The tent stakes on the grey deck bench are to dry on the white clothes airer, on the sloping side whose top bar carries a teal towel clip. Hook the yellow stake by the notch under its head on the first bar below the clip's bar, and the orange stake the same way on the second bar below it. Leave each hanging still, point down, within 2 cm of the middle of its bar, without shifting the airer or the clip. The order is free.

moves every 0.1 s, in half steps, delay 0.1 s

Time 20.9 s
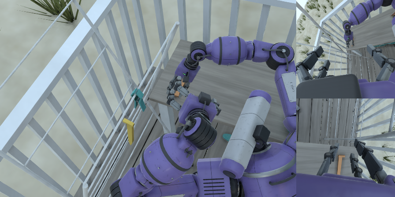C556 R488816470456588480417470547045e598767471 L506721401498551586588542477128e448745324

R532544580532504482500
R532544580532504482500
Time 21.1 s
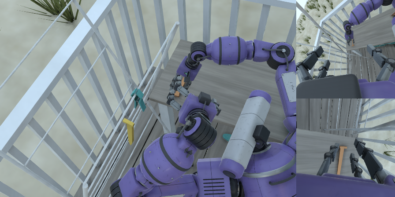C556 R492822481463593495416469544045e598766471 L506721401498551586588542477128e448745324

R530544581532504482500
R530544579530506483500
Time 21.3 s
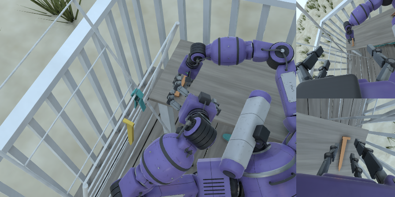C556 R496827490469595507414469542045e598766471 L506721401498551586588542477128e448745324

R522536564525504487500
R516524545520502491500
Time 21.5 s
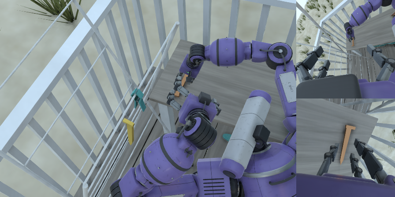C556 R498830497474595515414470540045e597766471 L506721401498551586588542477128e448745324

R508512523
hold
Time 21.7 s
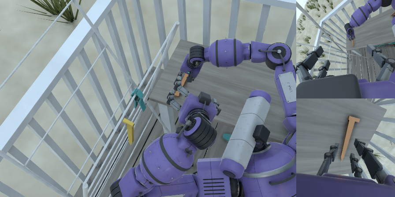C556 R501834503479595524413471539045e596767471 L506721401498551586588542477128e448745324

hold
hold
hold
